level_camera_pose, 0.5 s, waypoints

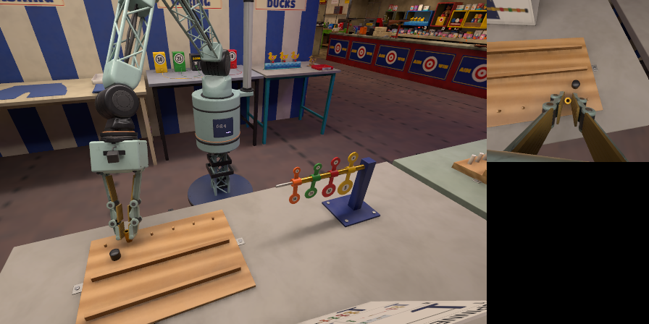R -313 505 478, 4 89 -45, -99 0 -10, 20. Camera 547, 1 52 86, 100 -1 0
R422626370504589455401500490020

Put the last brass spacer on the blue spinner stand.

R422623370505589455401501490001
